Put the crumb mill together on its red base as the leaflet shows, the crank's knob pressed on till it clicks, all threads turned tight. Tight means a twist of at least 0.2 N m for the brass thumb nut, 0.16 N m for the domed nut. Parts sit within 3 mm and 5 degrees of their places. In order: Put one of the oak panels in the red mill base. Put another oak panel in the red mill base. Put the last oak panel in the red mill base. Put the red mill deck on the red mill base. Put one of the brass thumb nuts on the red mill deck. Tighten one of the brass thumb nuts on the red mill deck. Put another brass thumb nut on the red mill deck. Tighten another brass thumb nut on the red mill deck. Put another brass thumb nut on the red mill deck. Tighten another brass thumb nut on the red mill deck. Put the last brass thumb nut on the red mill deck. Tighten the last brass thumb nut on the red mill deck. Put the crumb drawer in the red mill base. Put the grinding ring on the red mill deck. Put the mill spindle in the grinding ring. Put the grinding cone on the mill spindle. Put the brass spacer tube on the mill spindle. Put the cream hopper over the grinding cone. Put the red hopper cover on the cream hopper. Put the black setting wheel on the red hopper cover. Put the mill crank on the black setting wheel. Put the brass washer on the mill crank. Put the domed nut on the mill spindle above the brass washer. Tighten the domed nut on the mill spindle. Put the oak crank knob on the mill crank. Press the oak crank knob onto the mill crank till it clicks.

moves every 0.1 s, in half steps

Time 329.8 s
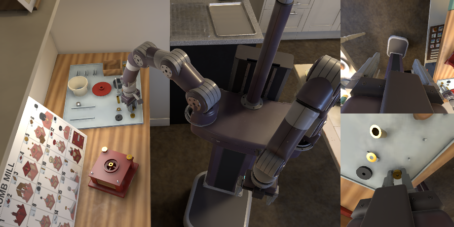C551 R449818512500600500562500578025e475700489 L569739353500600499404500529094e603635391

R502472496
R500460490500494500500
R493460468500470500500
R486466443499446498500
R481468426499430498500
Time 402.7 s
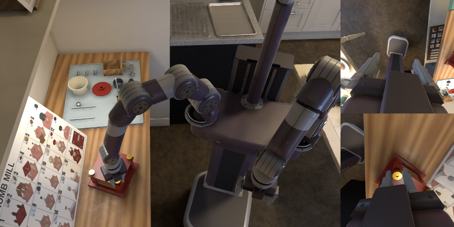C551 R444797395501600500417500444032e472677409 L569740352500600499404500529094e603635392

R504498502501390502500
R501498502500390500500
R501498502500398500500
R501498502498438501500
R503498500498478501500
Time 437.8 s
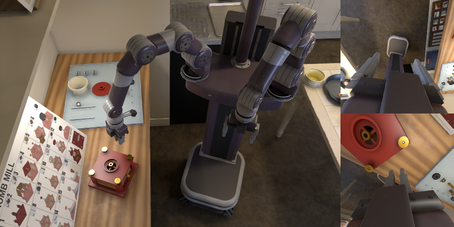C551 R441789445500600500430500572017e473673466 L565740413500600500404500529094e600635452

R435506609501540502500
R433506610501540502500
R438506609501538502500
R442506611503538500500
R444504614503538500500
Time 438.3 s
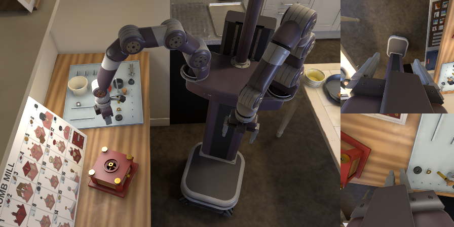C551 R423792475501600500461501592017e462677485 L565740413500600499404500529094e600635452

R451504616501538502500
R459506620502538503500
R466506623502536503500
R476506625501536502500
R487506627501538502500
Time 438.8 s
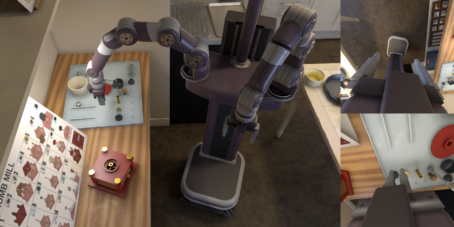C551 R413794507501600500495500600017e457682505 L565740414500600499404500529094e600635452

R498504625501536502500
R510504627503536500500
R526506624503536500500
R536508621501536502500
R545512610501532502500
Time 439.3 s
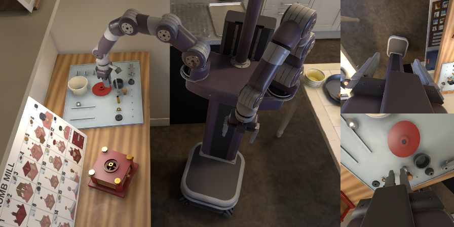C551 R417796540500600499529501596017e460685525 L565740414500600499404500529094e600635452

R548518597503528500500
R538530575502522499500
R523536553502516499500
R512528531503510500500
R507516515501506502500
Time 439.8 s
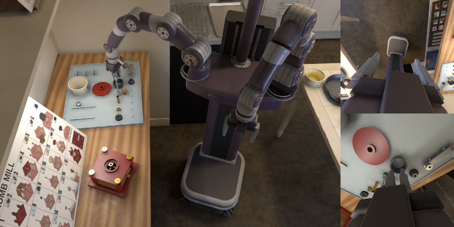C551 R425803558500600500546500589017e463692537 L565739414500600499404500529094e600635452

R503504508
hold
hold
hold
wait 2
R503498498
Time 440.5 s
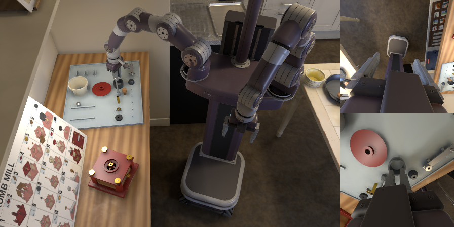C551 R425804559500600500548500588017e464692537 L565739414500600499404500529094e600635452

hold
hold
R502498499
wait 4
R502498499
hold
hold
R502498499500500500540
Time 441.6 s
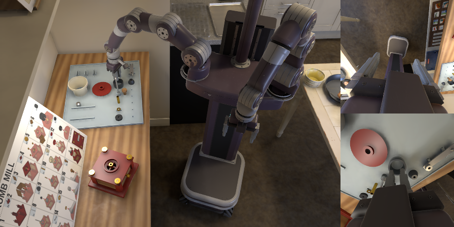C551 R425804559500600500548500588017e463692537 L565739414500600499404500529094e600635452

R502498499500500500540
R502498499500500500540
R503498500500500500522
hold
R502498499
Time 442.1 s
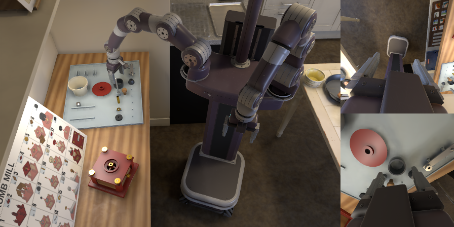C551 R425804559500600500548500588078e463692537 L565739414500600499404500529094e600635452

R502502499
R502508499
R502518499
R500534500
R500542500
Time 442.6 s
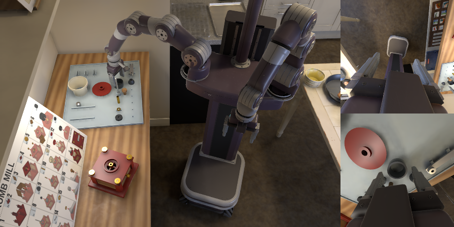C551 R425811559500600500547500588078e463697538 L565739414500600499404500529094e600635452

R500538500
R502528499
R502514499
R502504499
hold
hold
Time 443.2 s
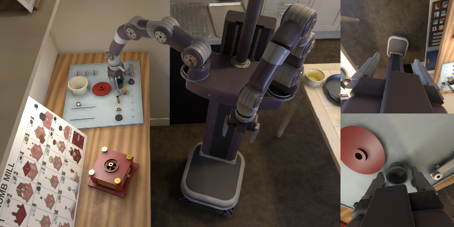C551 R424816559500600500547500588078e462703538 L565739414500600499404500529094e600635452

R503500500502500499460
R503500500502500499460
R502498499500500500460
R502498499500500500490
R502496499500500500490
R502494499500500500490
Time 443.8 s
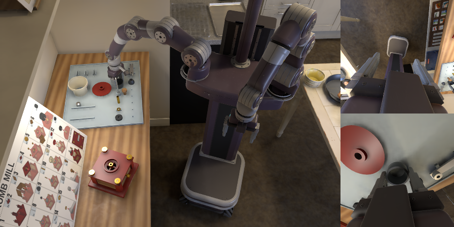C551 R425816559501600500547500588059e462703538 L565740414500600499404500529094e600635452

R502486499
R500470497
R495454491501498502500
R481446469500492500500
R467446442500484500500
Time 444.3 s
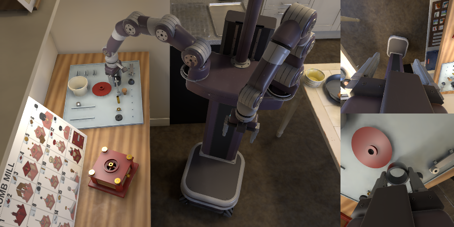C551 R421807554500600501544499590059e462696535 L565739414500600499404500529094e600635452

R458456416500478500500
R456468397499474498500
R467474386499472498500
R482478379498472501500
R496476377498472501500
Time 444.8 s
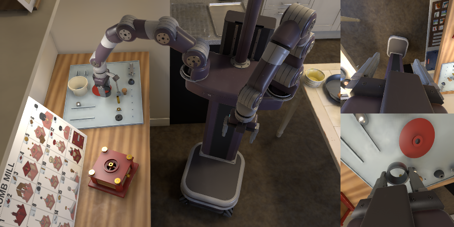C551 R412799525500600501520499598059e457689517 L565740414500600499404500529094e600635452

R504476378497472500500
R508476377499470498500
R512476379500470500500
R517478378497470500500
R521478377497470500500
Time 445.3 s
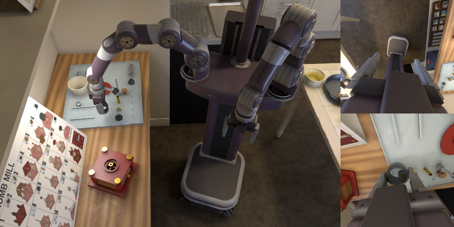C551 R415794492500600501492499600059e458682497 L565740413500600499404500529094e600635452

R524476380499470498500
R526476381499470498500
R526476381498470501500
R529478381498470501500
R532478381499472498500
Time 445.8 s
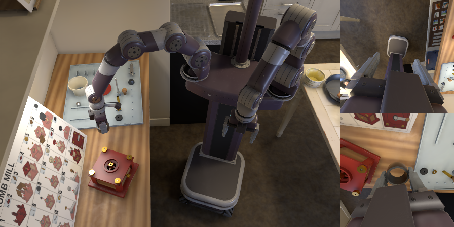C551 R421788458500600501464499593059e464678477 L565740413500600499404500529094e600635452

R533478383499472498500
R536484383497470500500
R539492384497472500500
R538496389497474500500
R536500399497476500500
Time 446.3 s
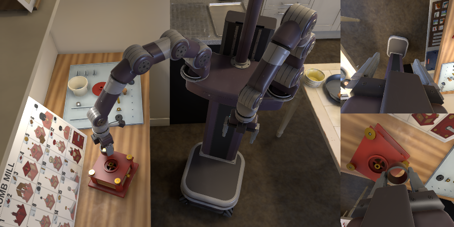C551 R430786427500600501442499581059e471680459 L565740413500600499404500529094e600635452

R527504418500482500500
R522508437500486500500
R515506461
R510502480497496500500
R505498494
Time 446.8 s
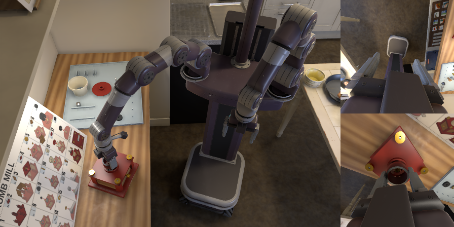C551 R434788414500600501434500575059e474686451 L565740413500600499404500529094e600635453

R503498500
hold
hold
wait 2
R502494503
R504494505
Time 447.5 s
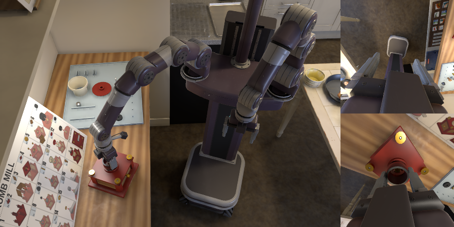C551 R434788414501600500434500575059e474686451 L565740413500600499404500529094e600635452

hold
hold
hold
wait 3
R503498500
R503500500
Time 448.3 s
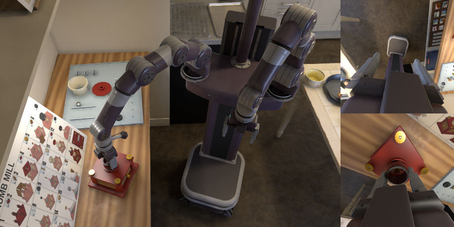C551 R434789415501600500434500575059e474686451 L565740413500600499404500529094e600635452

R504504502500498503500
R504508502
R504506502
R504502502
R504500502
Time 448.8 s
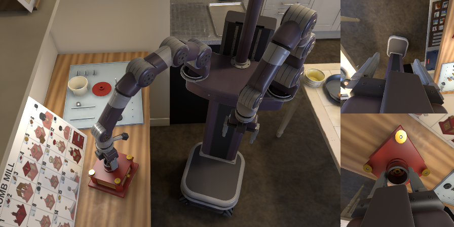C551 R435791415499600500434499575059e474688450 L565740413500600499404500529094e600635452

R502500503
R501504502
R503508500
R503510500
R501508502
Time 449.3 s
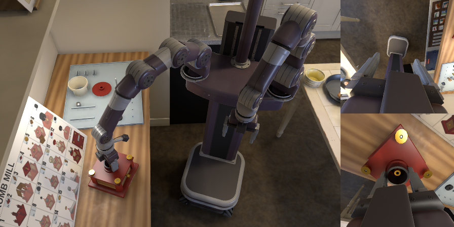C551 R435794415500600500434499575059e473690450 L565740413500600499404500529094e600635452

R501504502
R504500502
R504498502
hold
hold
R501500502500500500513
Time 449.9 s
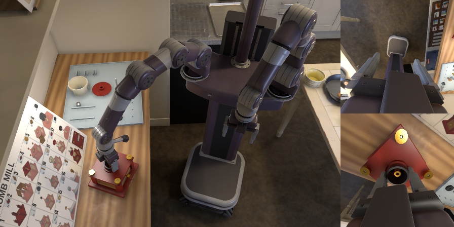C551 R435795415500600500434499575059e473691450 L565740413500600499404500529094e600635452

hold
hold
hold
R504494502
R504488502
R504474502
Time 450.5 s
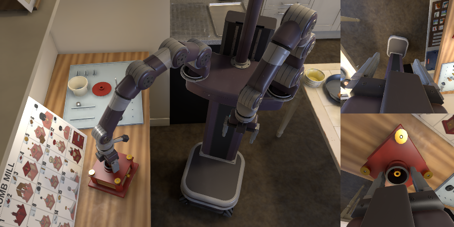C551 R435794415500600500434499575072e473690450 L565740413500600499404500529094e600635452

R504458505
R501454527500506500500
R496464566500514500500
R493476599500518500500
R493484615500522500500
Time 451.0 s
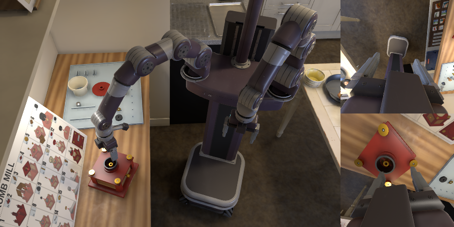C551 R434785427499600500440500580072e473678458 L565740413500600500404500529094e600635452

R493488622502526499500
R493490625502528499500
R493490625502530499500
R491490626503532500500
R491490626503532500500
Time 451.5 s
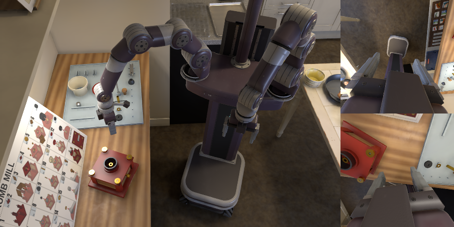C551 R431783461499600500464500593072e470669477 L565740413500600500404500529094e600635452

R493490625502534499500
R492490627502534499500
R491492626503534500500
R491492626503536500500
R491490626503536500500
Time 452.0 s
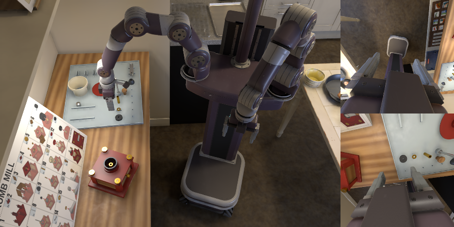C551 R429781491500600499493500600072e468665497 L565740414500600499404500529094e600635452

R492490627503536500500
R491490626503534500500
R493492622500532500500
R494496616500532500500
R493500599503526500500
